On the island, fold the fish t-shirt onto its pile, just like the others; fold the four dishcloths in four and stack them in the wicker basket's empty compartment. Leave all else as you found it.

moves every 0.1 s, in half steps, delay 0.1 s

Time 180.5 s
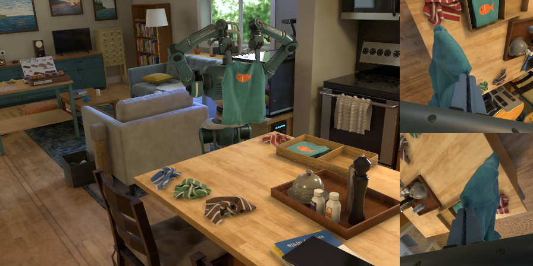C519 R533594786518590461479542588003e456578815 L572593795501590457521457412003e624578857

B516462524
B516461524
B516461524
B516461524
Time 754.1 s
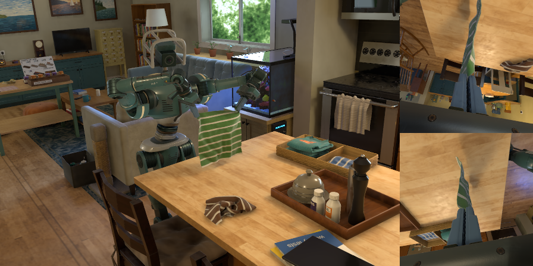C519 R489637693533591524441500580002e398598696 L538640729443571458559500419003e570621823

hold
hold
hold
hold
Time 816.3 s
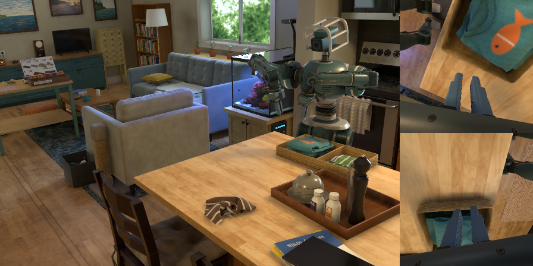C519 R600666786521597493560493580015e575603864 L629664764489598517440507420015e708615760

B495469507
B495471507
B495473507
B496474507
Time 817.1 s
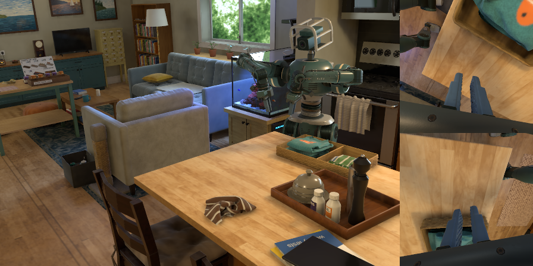C519 R588666800522597494557493582015e560603877 L617664780489598517443507418015e697615778

B497483504
B497486503
B498488503
B499490503
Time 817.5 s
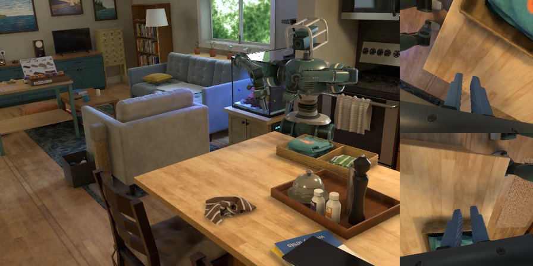C519 R584666804522597494556493583015e556603881 L613664785488598516444507417015e693615783

B499492502
B499495501
B499497501
hold
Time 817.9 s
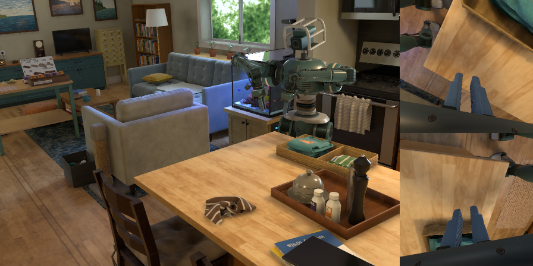C519 R582666806522597494555493583015e554603882 L612664786488598516445507417015e692615785

B500498502
B501495505
B501491508
B502488511
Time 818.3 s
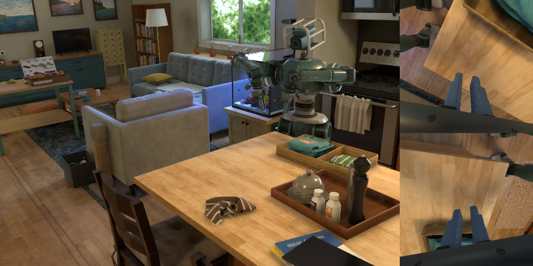C519 R582666806522597494554493584015e553603881 L612664786488598516446507416015e692615786

B502485514
B503482518
B504479521
B504476523
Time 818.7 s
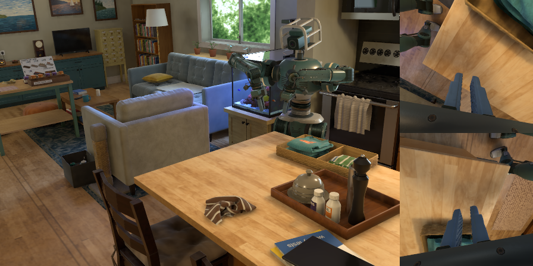C519 R581666805522597495550493586015e547603879 L611664787487598516450507414015e691615791

B504473526
B505471528
B505470530
B505468532
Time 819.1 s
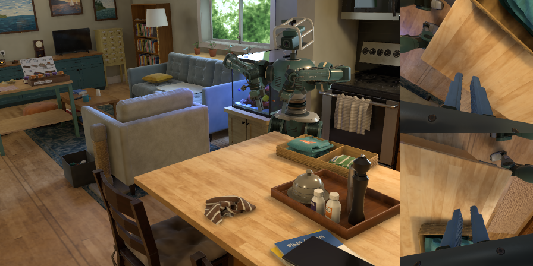C519 R578666804522597497543493590015e538603874 L609664789486598515457507410015e689615799

B506466534
B507464536
B507463536
B506462537
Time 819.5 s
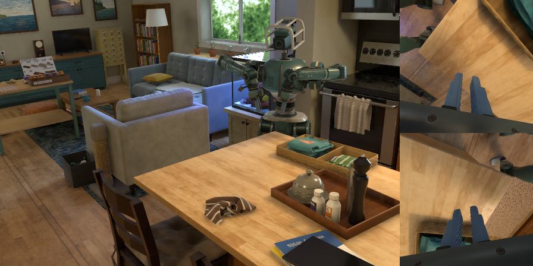C519 R574666801522597500533493594015e527603867 L608664790484598513467507406015e685615809

B506462537
B507462537
B507463537
B507463537
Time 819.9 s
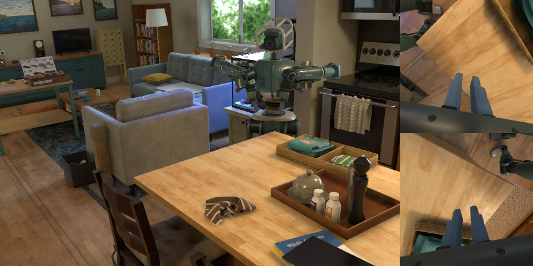C519 R571666799522597502522493597015e516603858 L605664791483598511478507403015e680615819

B506463536
B506464535
B506466534
B506468532
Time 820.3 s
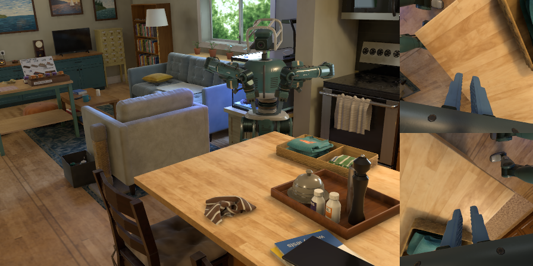C519 R568666796522597505511493599015e507603849 L603664792482598509489507401015e675615828

B505470530
B505472528
B504474525
B504477523
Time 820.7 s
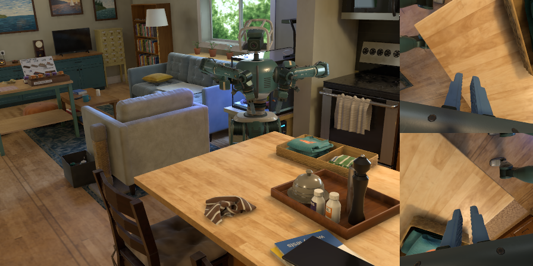C519 R566666793521597507502493600015e501603841 L601664792481598508498507400015e669615835

B503480520
B503482517
B502485514
B502489511
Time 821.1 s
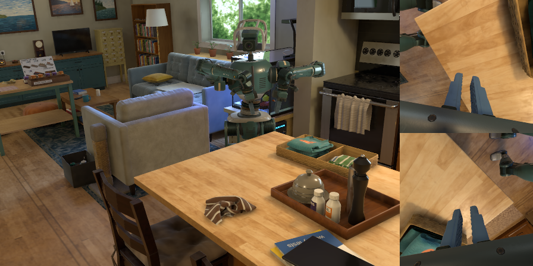C519 R565666791521597508496493600015e497603836 L600664792481598506504507400015e666615839

B501493508
B500496504
hold
B501498501
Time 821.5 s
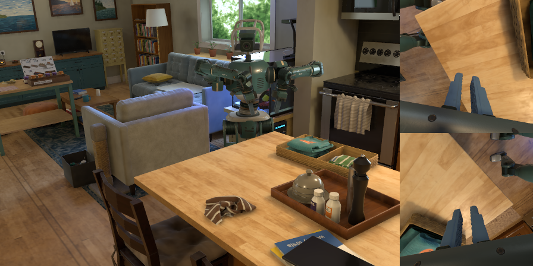C519 R565666790521597508494493600015e496603834 L600664793481598506506507400015e665615840

B502496502
B503494503
B503492504
B504490506
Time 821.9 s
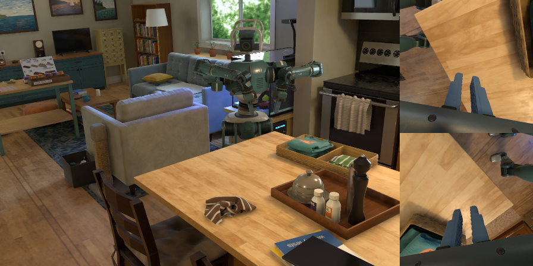C519 R563666789521597508493493600015e494603832 L599664792481598506507507400015e663615839

B505487507
B505485508
B506484509
B507482510
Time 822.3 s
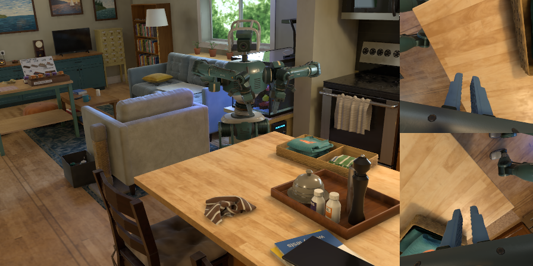C519 R560666787521597509491493599015e490603828 L596664790481598506509507401015e659615839

B508480511
B509478512
B510476513
B510474514
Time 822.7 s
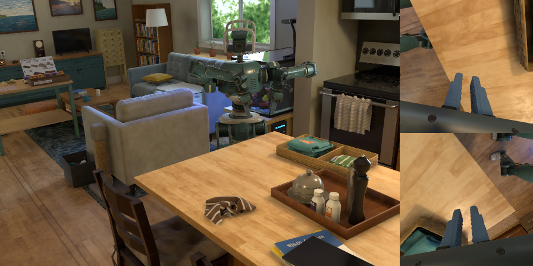C519 R556666783520597510488493599015e484603821 L591664787480598505512507401015e652615838

B511473515
B511471516
B512470517
B513469517
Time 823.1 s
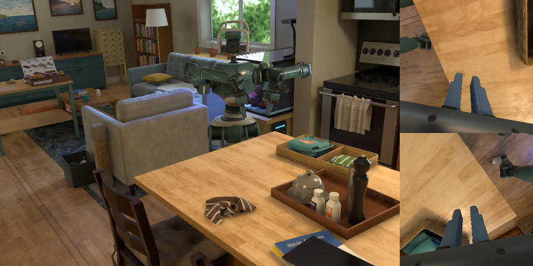C519 R550666777520597511483493598015e476603811 L585664783480598504517507402015e643615837

B513467518
B513466519
B514465520
B515464520
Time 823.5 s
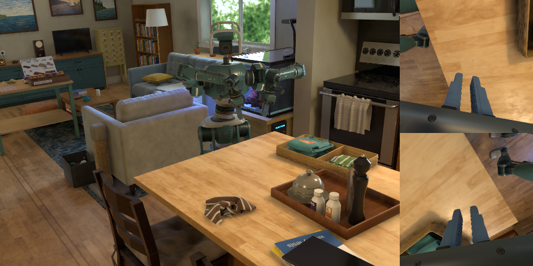C519 R544666769519597512477493597015e468603799 L578664777480598503523507403015e633615834

B515463520
B515462520
B515462521
B516462522
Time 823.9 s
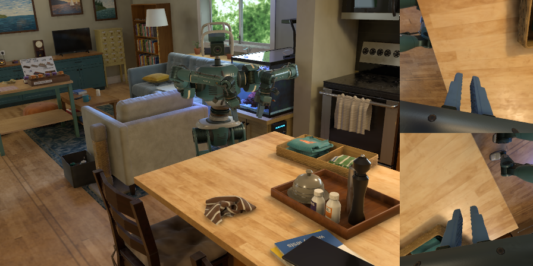C519 R537666760518597513471493596015e459603785 L571664771480598501529507405015e622615831

B516461522
B516461521
B516460521
B516460522
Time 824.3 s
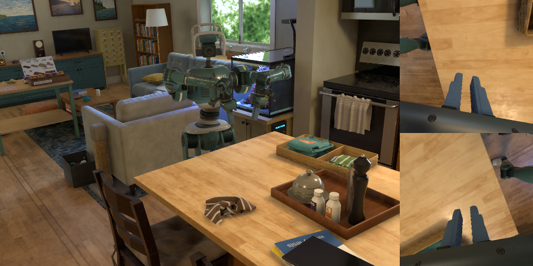C519 R530666751517597514465493593015e451603770 L564664763480598500535507407015e611615827

B516461522
B516461522
B516461521
B515462521
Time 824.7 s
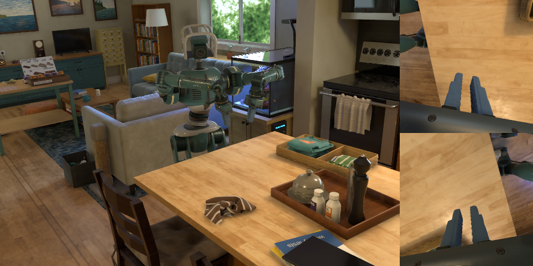C519 R525666740516597515459493591015e444603755 L557664755480598499541507409015e599615822

B515463521
B515463520
B515464520
B514464520
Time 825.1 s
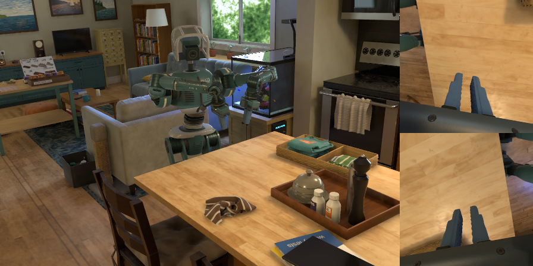C519 R520666730515597516453493588015e439603739 L551664747480598497547507412015e589615816

B513466519
B513467518
B513468517
B513469517
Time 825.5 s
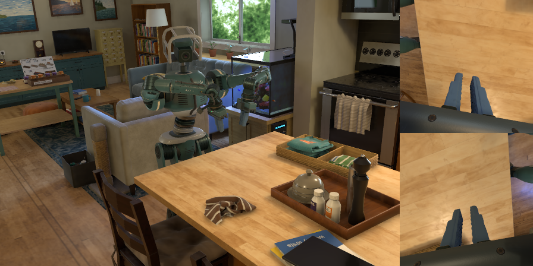C519 R516666721514597517448493585015e434603726 L546664739480598496552507415015e580615811

B512470517
B511472516
B510473515
B510476513
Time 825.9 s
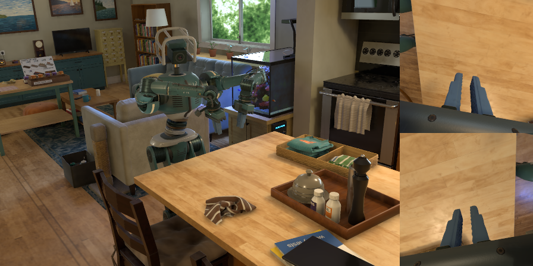C519 R513666713514597518444493582015e431603714 L542664733480598495556507418015e573615806

B509477512
B508479512
B508481511
B507483509
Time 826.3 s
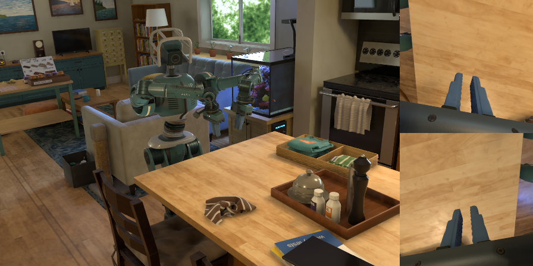C519 R511666706513597518441493580015e430603705 L539664727481598495559507420015e568615802

B506484508
B505486507
B504489507
B503491505
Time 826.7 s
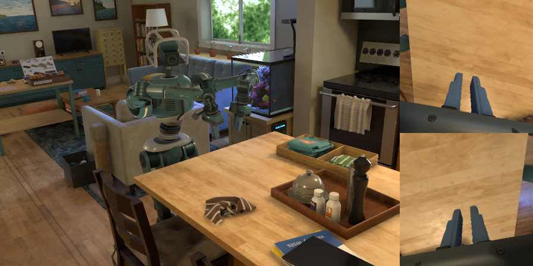C519 R509666702512597519439493579015e428603699 L537664724481598494561507421015e564615799

B503493504
B502495503
B501497502
hold
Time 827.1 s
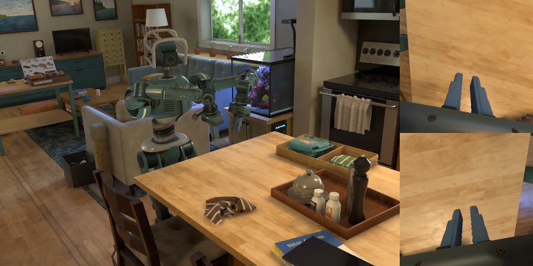C519 R509666700512597519438493578015e428603696 L537664722481598494562507422015e563615798

hold
hold
R497506482500514498525
R493512463499526496500
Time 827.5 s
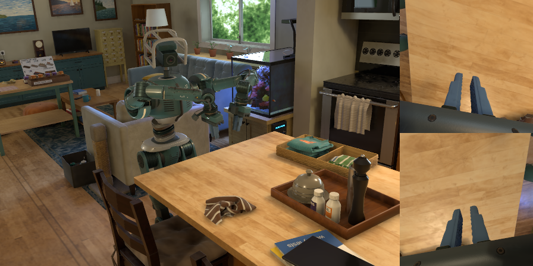C519 R509666699514597518441493581017e427604696 L537664722481598494562507422015e563615798

R491514455499530496500
R493512454497532496500
R493512456497532496500
R492512457497530496500e483496497
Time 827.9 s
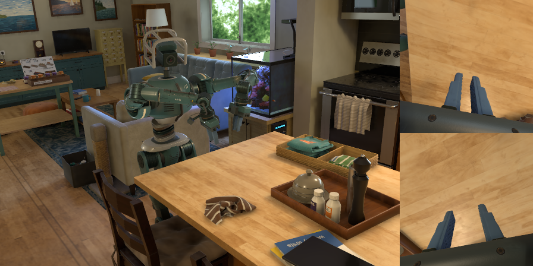C519 R507669689520597513462496592040e423605694 L537664722481598494562507422015e563615798

R492514457497530496500
R493512456497532496500
R493512456499532496500
R492512457499530496500
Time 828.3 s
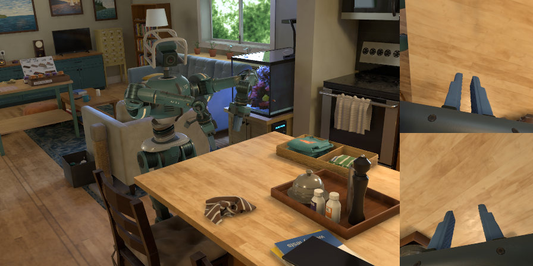C519 R505672679525597506485498599040e420605693 L537664722481598494562507422015e563615798

R492512457497530494500
R491514455497532494500e492496500
R491514455497532496500
R492512457497530496500
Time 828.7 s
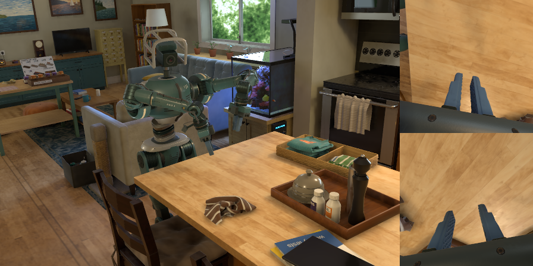C519 R503675669529596498509500600040e418605693 L537664722481598494562507422015e563615798

R492512457499530496500
R491512455499530496500e492518491
R491512455497530496500e492520491
R489512455497532496500e493518493
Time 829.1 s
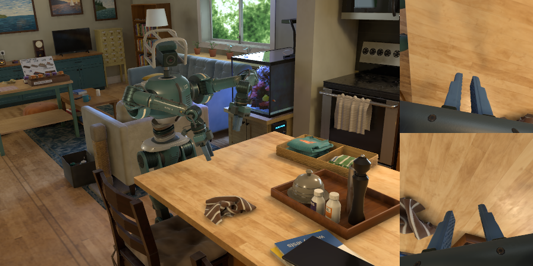C519 R501678660530595490531500595040e416608691 L537664722481598494562507422015e563615798

R490512457497532496500e495518493
R490512457497530496500
R489512455499530496500
R490514457499532496500
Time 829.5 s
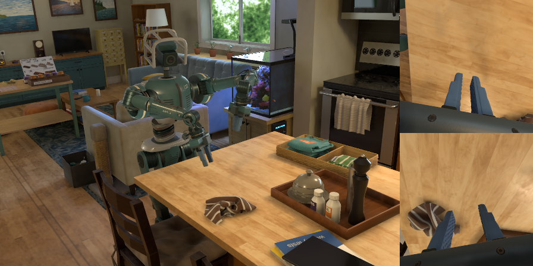C519 R499681650529594481553500585040e416611690 L537664722481598494562507422015e563615798

R491512455497532496500
R492510459497528496500e504516497
R493508477497516496500e499516494
R496504493500506498500
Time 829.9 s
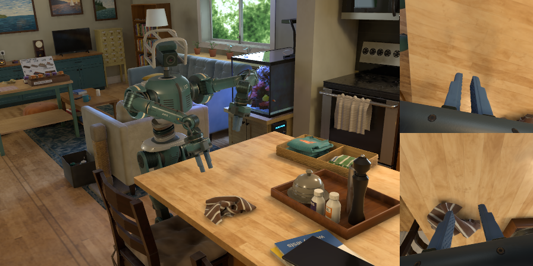C519 R497683642527593474569500573040e417614690 L537664722481598494562507422015e563615798

hold
hold
hold
hold
R508510488493512497490
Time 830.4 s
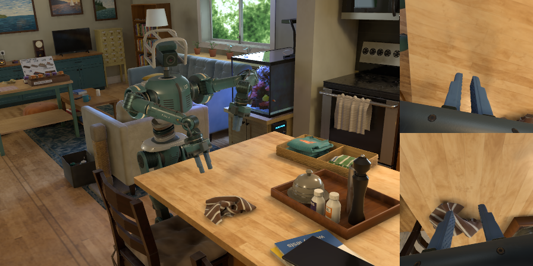C519 R497683642528593474569500572040e417614690 L537664722481598494562507422015e563615798

R516522477487524494500
R519528472486528493500e520522500
R517526472486528493500
R517526472484528493500e527522503
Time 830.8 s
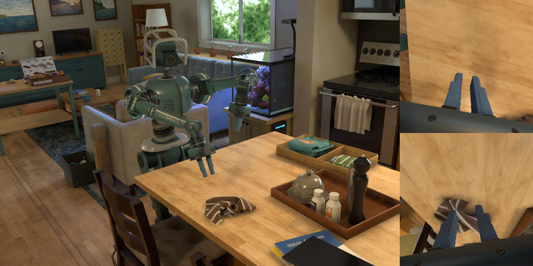C519 R500688636525588460582502557030e422618690 L537664722481598494562507422015e563615798

R517524472484528493500e531528502
R517526472486528493500e529532504
R515526473486528491500e531534504
R515528475484528493500e534534510
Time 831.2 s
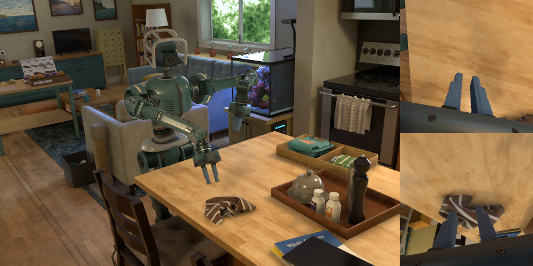C519 R504694630520582446592503538030e429625691 L537664722481598494562507422015e563615798

R515526475484528493500e545532513
R517526474486528493500
R514524477486526493500
R507514486491516496500
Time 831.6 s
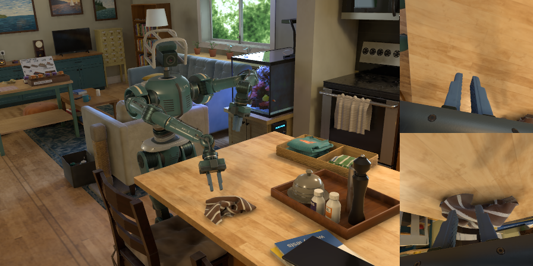C519 R507700625512574434598501518030e439632694 L537664722481598494562507422015e563615798

hold
hold
hold
R501506494500496500500
R502512487498494500500
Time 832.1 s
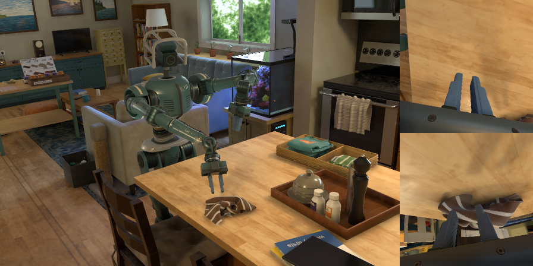C519 R508700624511573433599500517030e440634695 L537664722481598494562507422015e563615798

R503516485498494502500
R503516485500494502500
R503514485500492502500
R503514485498492502500
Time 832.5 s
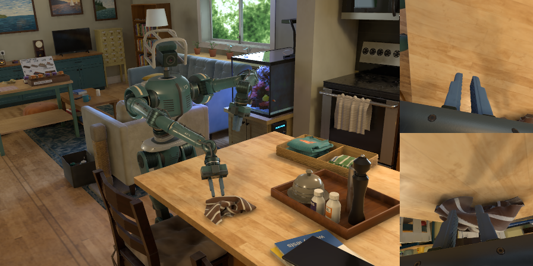C519 R508704621513573433598502521030e442638696 L537664722481598494562507422015e563615798

R506514487498494502500
R504516487498494502500
R502512489
R503512493
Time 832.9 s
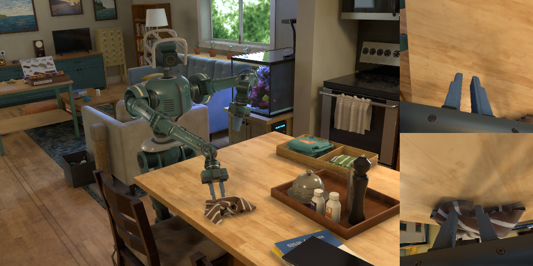C519 R509707618515572433596504526030e444643698 L537664722481598494562507422015e563615798

R501510496
R499512496
R501510496
R502512498
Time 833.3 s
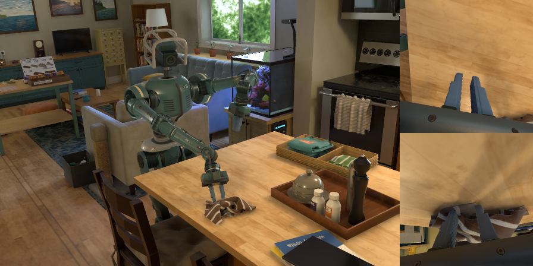C519 R509709616516572432596504526030e447646700 L537664722481598494562507422015e563615798

hold
hold
R498512500502500502490
R498512500502500502490
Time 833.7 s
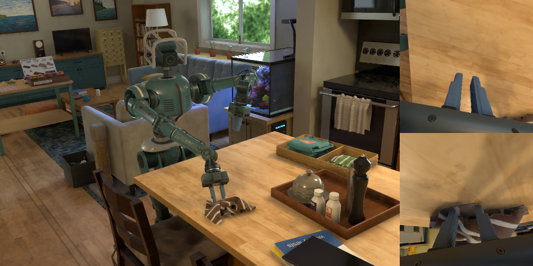C519 R510709616516572432596503526030e447646700 L537664722481598494562507422015e563615798

R498512500502500502490
R496510499502500502490
R496510499500500502490
R496510501500500502494
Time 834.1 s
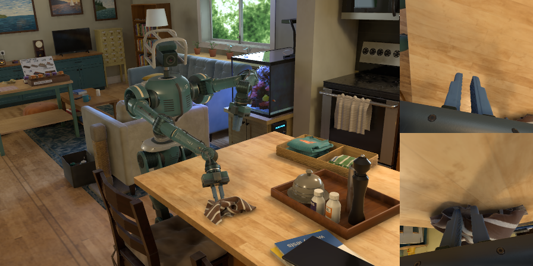C519 R510709616516572433596503527010e447647701 L537664722481598494562507422015e563615798

R496510503502500502495
hold
hold
hold
hold
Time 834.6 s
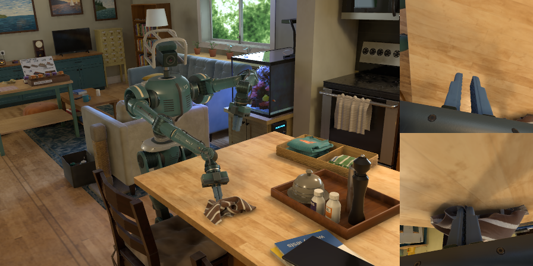C519 R510709616516572432596503527003e447646700 L537664722481598494562507422015e563615798

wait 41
R498510500
hold
R496510501
hold
hold
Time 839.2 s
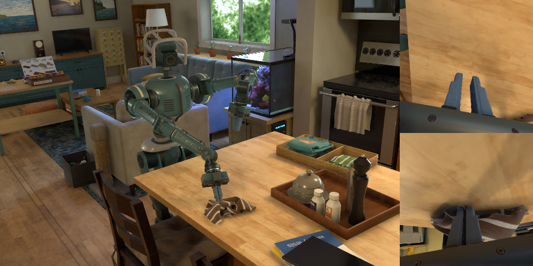C519 R510709616516572433596503527003e447647700 L537664722481598494562507422015e563615798

hold
R495500505
R492492512
R492486512
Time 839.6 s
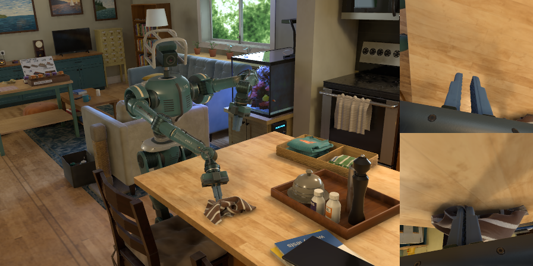C519 R509708617516573433596504527002e444644698 L537664722481598494562507422015e563615798

R494480511
R496480513
R494482511
R496482511
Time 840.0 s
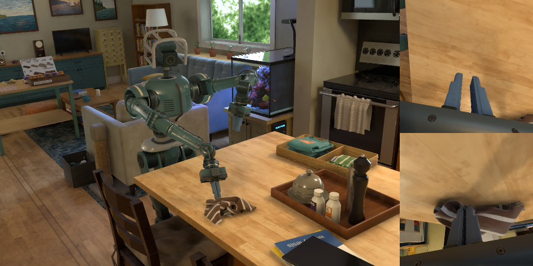C519 R508704620516573433596503527002e440638695 L537664722481598494562507422015e563615798

R494480513500500500500 L500500502
R498468519502492502500 L506502509
R498456523504484501500 L509502517498500498500
R499450527506480501500e460452485 L510502518
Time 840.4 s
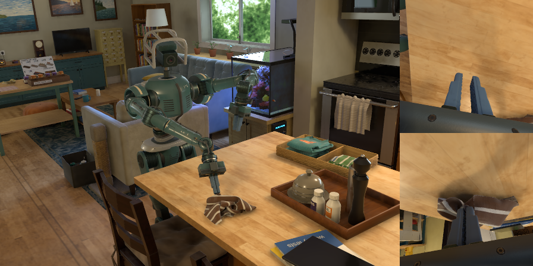C519 R507697624519574435595504532002e434631692 L538665724481598493562507422015e564615800

R500452529509480502500 L512502518497500496500
R499454527509480502500 L512504520497500496500
R499452527507480503500 L512504520498500498500
R499452527507480503500 L512504518498500498500
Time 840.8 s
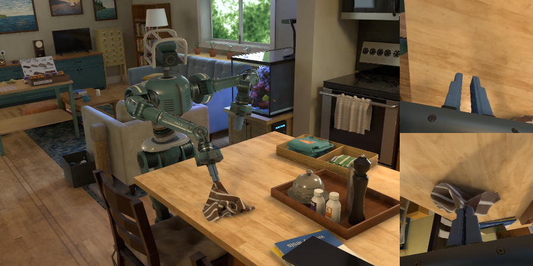C519 R507687630527578443589503546002e426623690 L540665728483598491562504422015e566616806

R499452527509480502500 L512504518498502498500
R497452527509480502500e473470499 L512504520498502498500
R498452529507480503500 L512502520498500498500
R500450529507480503500 L510502520498500498500
